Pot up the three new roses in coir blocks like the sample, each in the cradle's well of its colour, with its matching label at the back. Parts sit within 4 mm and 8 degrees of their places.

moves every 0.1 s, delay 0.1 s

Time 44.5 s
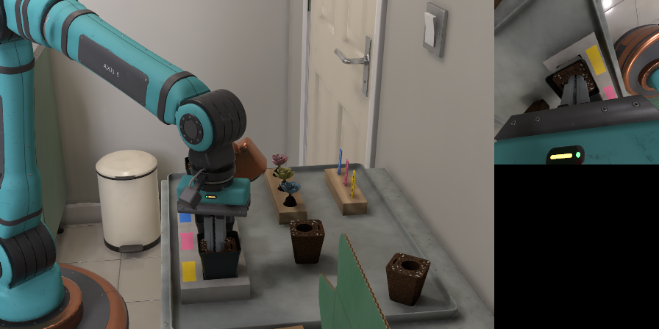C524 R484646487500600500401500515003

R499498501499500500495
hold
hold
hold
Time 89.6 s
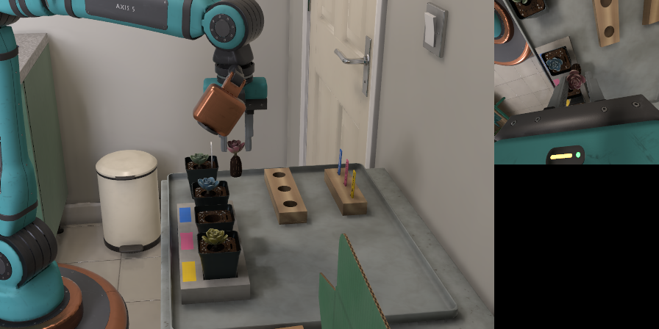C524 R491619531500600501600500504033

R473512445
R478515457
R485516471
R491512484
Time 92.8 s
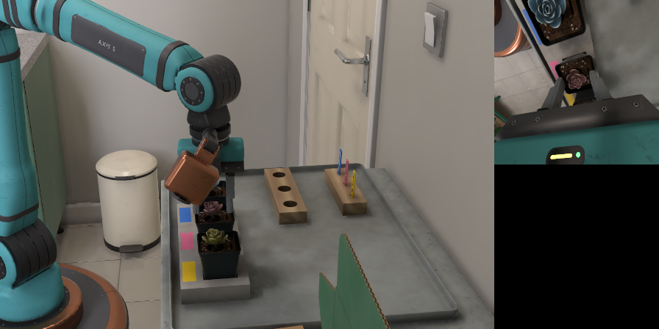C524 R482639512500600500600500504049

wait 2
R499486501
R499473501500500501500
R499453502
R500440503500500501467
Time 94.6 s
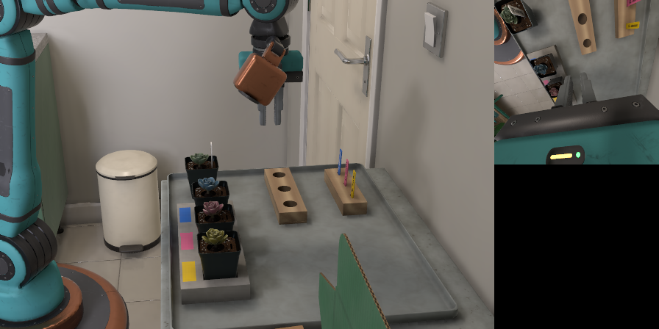C524 R510608542500600500600500507016

R549505556
R549509556500499499500
R548514555500498499500
R546520553
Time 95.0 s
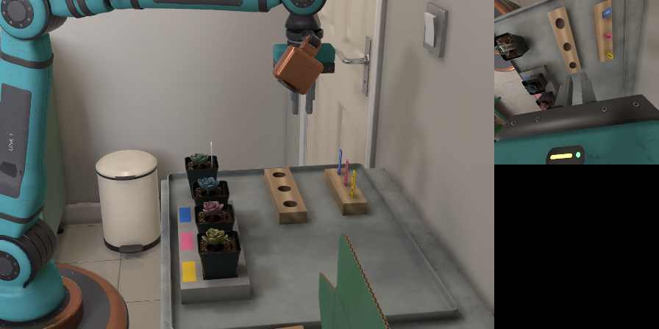C524 R526610559499600500600501508016

R543530549
R539539544501499500500
R532548536
R523553528
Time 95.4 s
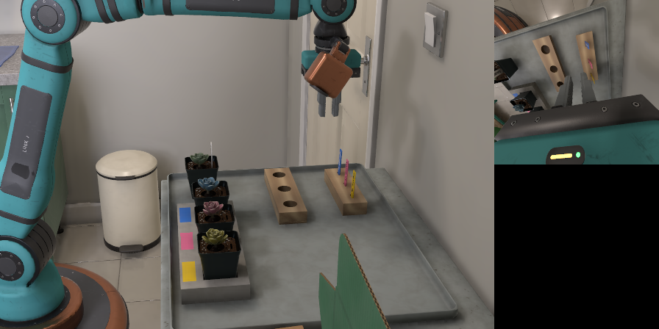C524 R541618575500600499600500510016

R514548517
R506539510
R502523504
hold
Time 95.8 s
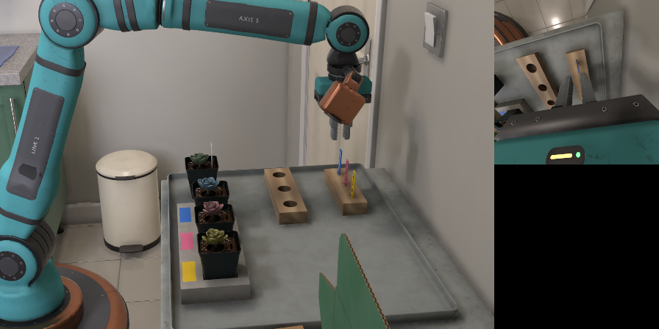C524 R548634582499600500599501510016

hold
R499500500
hold
hold
hold
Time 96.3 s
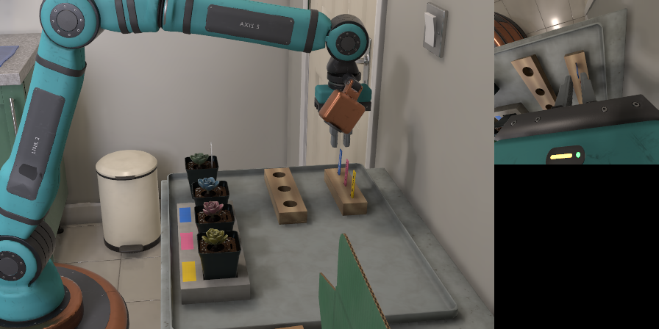C524 R548637583500600500599500510016

hold
R499501501500499500500
R499503501
R499505501
R499506500500499499500
R499506500
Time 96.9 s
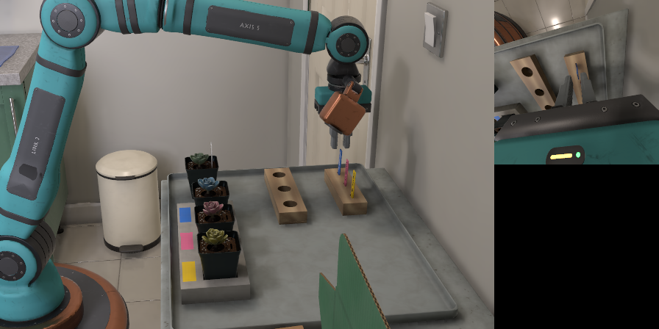C524 R548638583500600500599500511016

R499507500
R499506501
R499506501
R499506501
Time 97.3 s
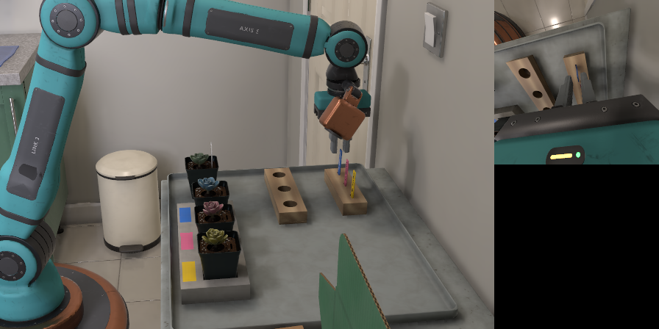C524 R548641583500600500599500512016

R499506500
hold
hold
hold
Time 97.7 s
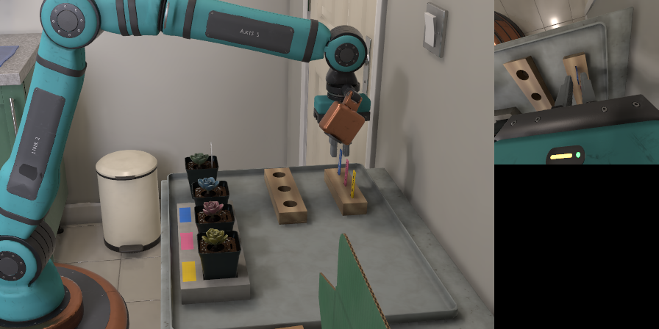C524 R548643583500600500599500512016

R499498501500500500484
hold
hold
hold
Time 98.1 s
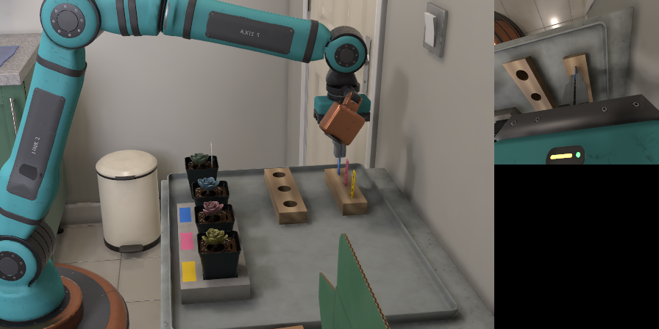C524 R548643583500600500599500512001

R499499500
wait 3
R499486501
R498472500499500500500
R494454498
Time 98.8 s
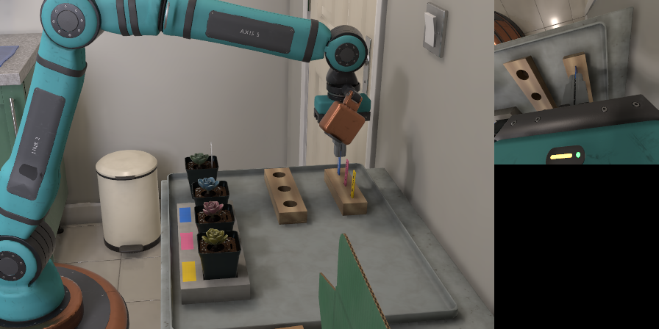C524 R548642583500600500599500512001

R489442493
R477440485
R465444476
R454457467
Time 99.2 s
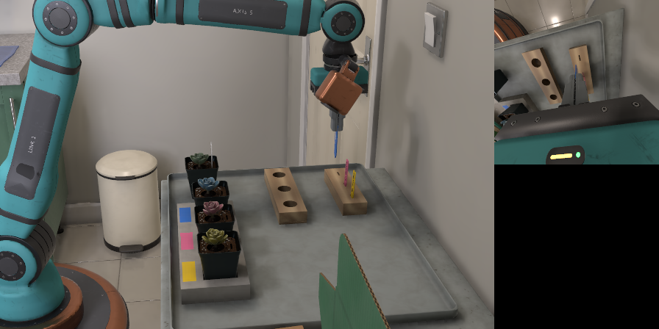C524 R544625580500600499599500512001

R447468462
R442479459500501501500
R440487458
R439492457
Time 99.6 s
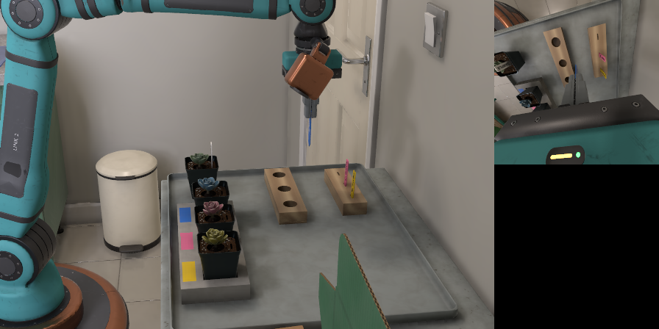C524 R527615568500600500599500511001

R439496457
R438498457
R438500457
R439503457
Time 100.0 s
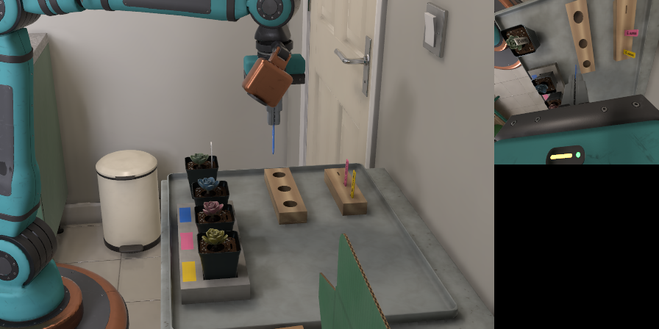C524 R508614554500600500599500511001

R441506458
R448512464
R458517471
R473523482
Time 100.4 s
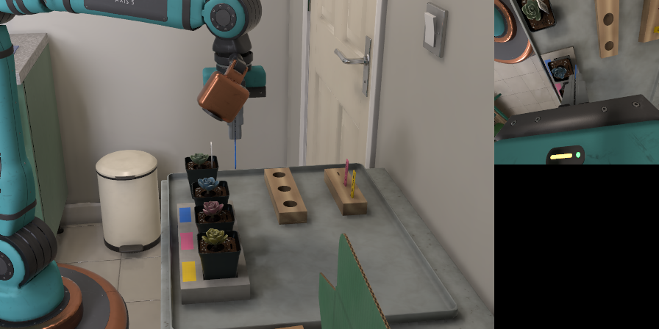C524 R490617541500600500599500511001

R486524491
R494519497500501500500
hold
hold
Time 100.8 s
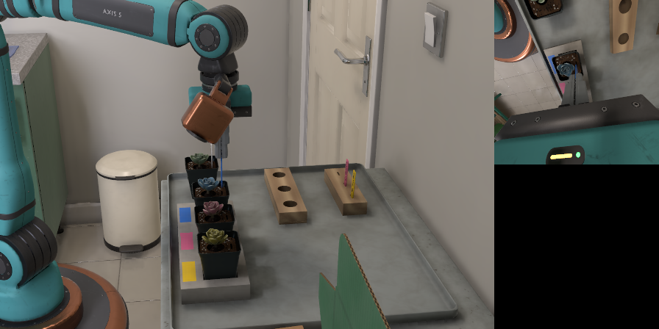C524 R485624537500600500599500510001

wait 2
R499500501
R499501501
R499503502
R499505501
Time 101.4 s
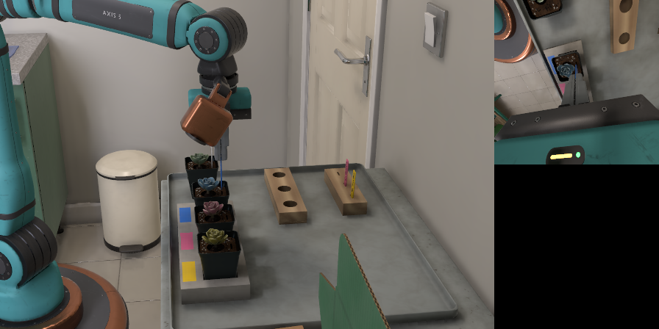C524 R485625537500600500600500510001

R499506501
R499506501
R500506501
R499499501
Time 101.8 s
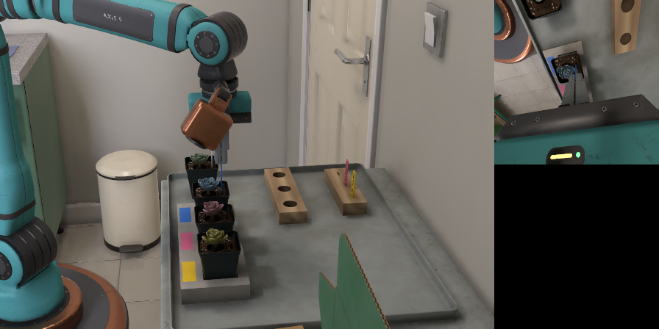C524 R485626538500600500599500510001

hold
hold
hold
hold
hold
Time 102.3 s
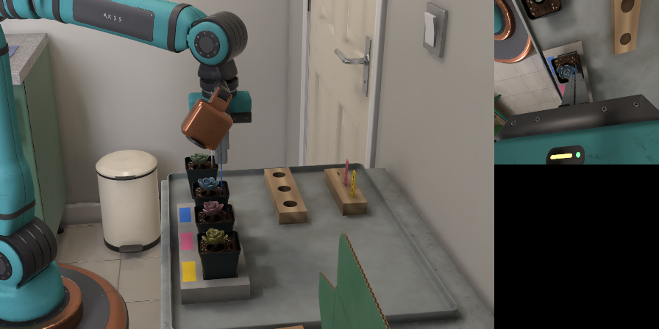C524 R485626538500600500599500510001

R499497500
R499495500
hold
R499496501
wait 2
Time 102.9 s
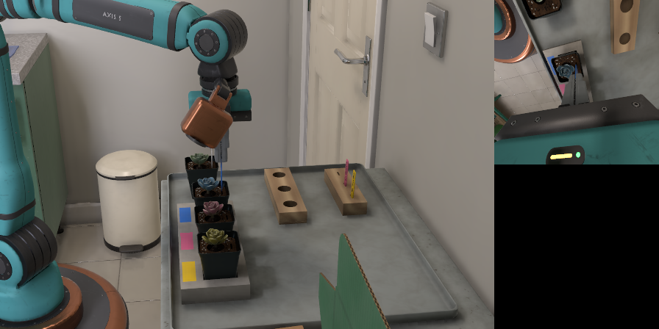C524 R485625537500600500600500510001

hold
R499499501499499500500
R499500501
R499501501
R499503501
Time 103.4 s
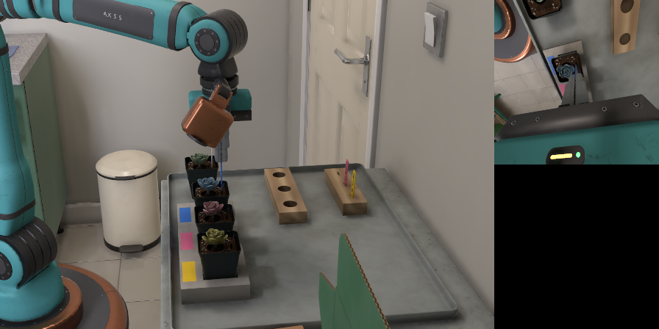C524 R485626538500600499599500511001

R499505501
R499506501
R499507500
R499507500
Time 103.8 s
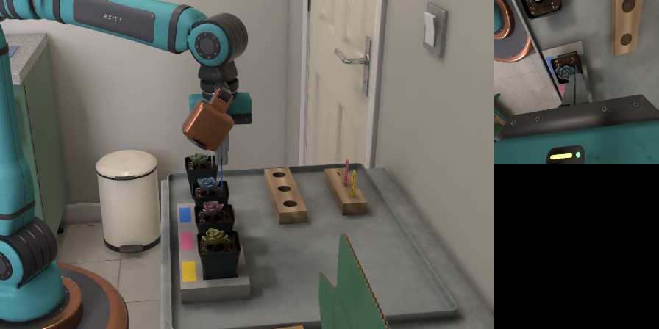C524 R485627538500600499599500511001

R499507500
R499506501
R499506501
R499506501
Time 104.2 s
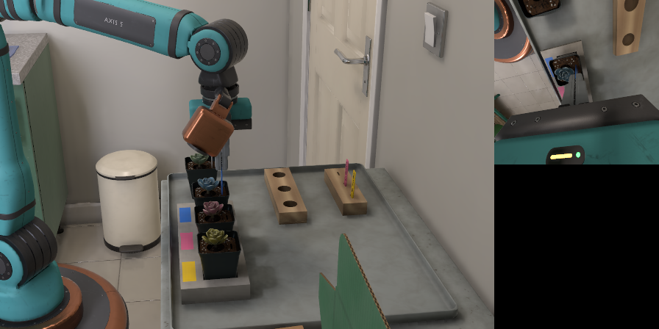C524 R485630538500600499599500511001

R499507501
R499505501
hold
hold
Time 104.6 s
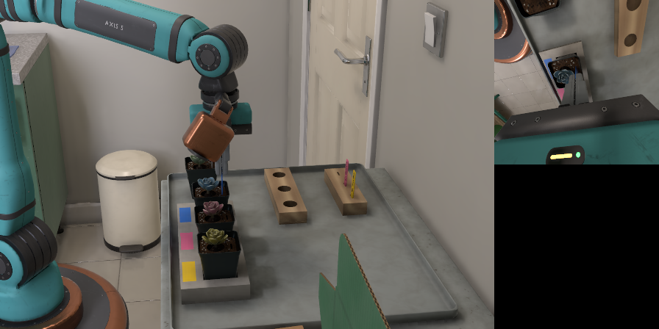C524 R485632538500600499599500511001

hold
R499499500500500499515
hold
hold
R499499501500500500500
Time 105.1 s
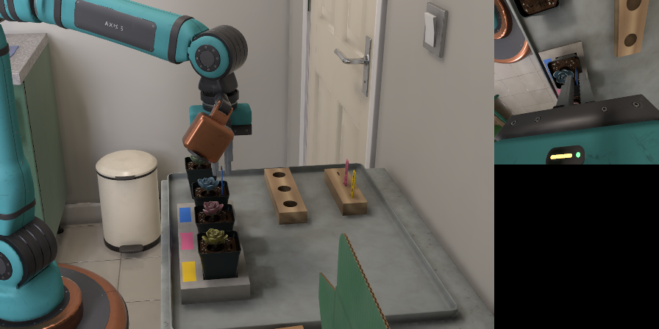C524 R485633538500600499599500511016

hold
hold
R499486501
R500474501501500500500
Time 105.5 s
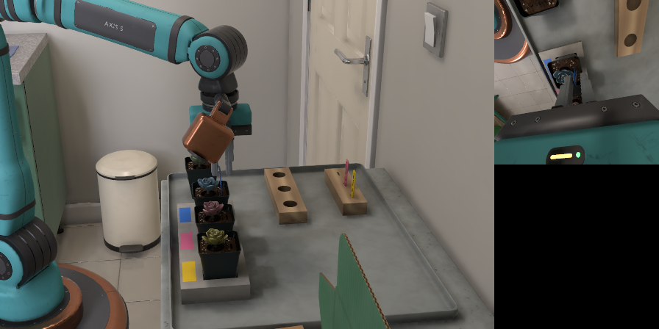C524 R485633538500600499599500511016

R506463504
R516461509
R533471518
R549482525
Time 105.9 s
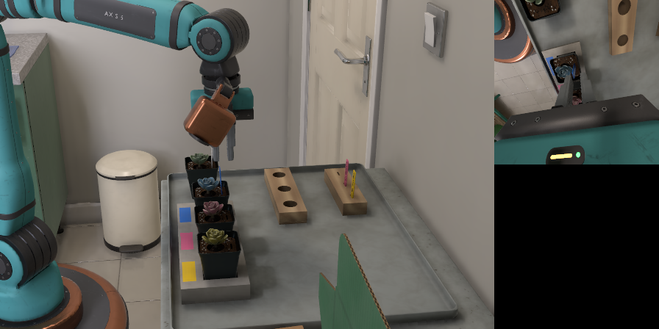C524 R487624538500600500599500511016

R560493531
R565497533
R566499534
R566499534
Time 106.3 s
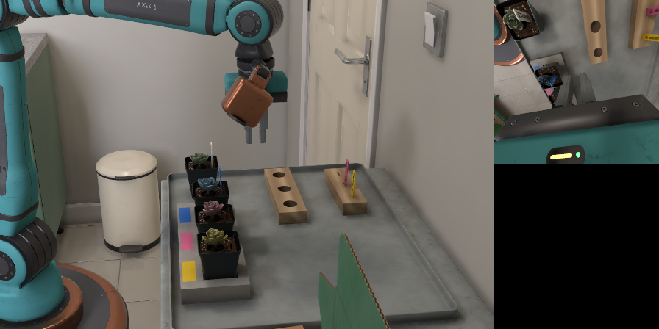C524 R504619547500600500599500511016

R566502534
R566505534
R565511534
R563517533
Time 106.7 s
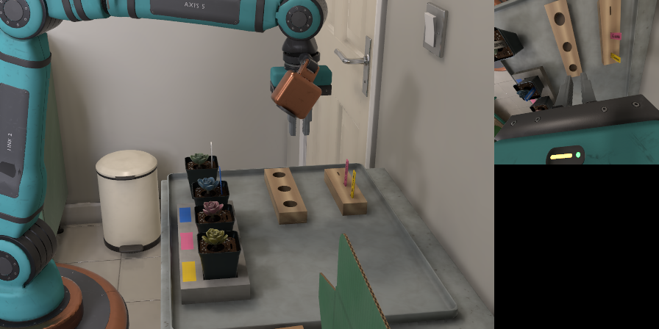C524 R526620557500600500599500511016

R555528529
R546537524
R530539516
R516534510
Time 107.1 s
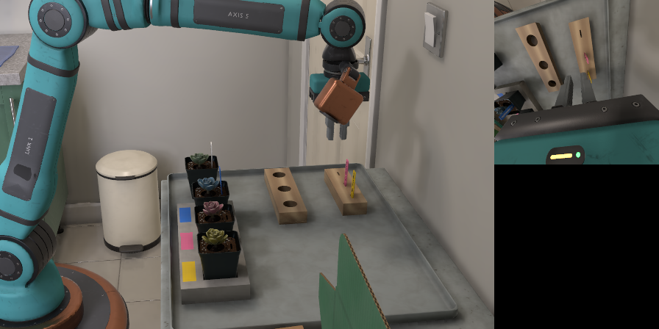C524 R545628566500600500599500511016

R506522505
hold
hold
hold
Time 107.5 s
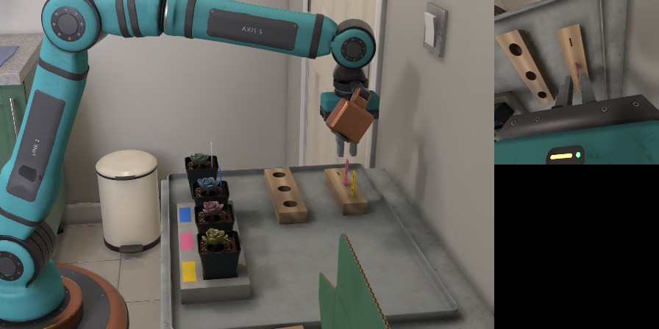C524 R549637569500600500599500511016

hold
R498499500
R498501500
R498503500499501500500
R499505500
R499506501
